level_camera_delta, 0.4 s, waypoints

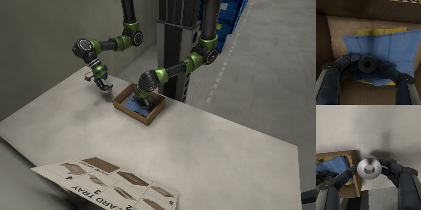R -312 568 628, 0 100 0, -84 0 55, 47, tips 0 -31 145, 12 32 146, -12 33 146. L -102 659 575, 0 100 0, -83 0 55, 39, tips 0 27 145, 12 -27 146, -12 -30 147. Base. Camera 693, -1 76 66, 100 2 0

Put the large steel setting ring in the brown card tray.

R503499500500500500485t500519495i500486497m500485497 L501497500499500500511t500508500i500494500m500496500
